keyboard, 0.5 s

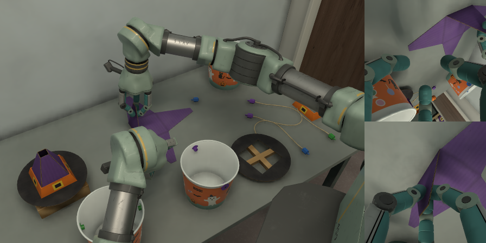R -120 708 726, -9 99 -6, 85 11 51, 0, tips 0 -7 147, 7 6 146, -6 5 147. L -54 674 553, 10 77 63, -80 -32 51, 44, tips 0 30 147, 26 -15 146, -26 -15 146. Base. Camera 1594, 1 72 70, 100 -2 0

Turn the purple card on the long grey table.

R> d32 r1 s22 e21
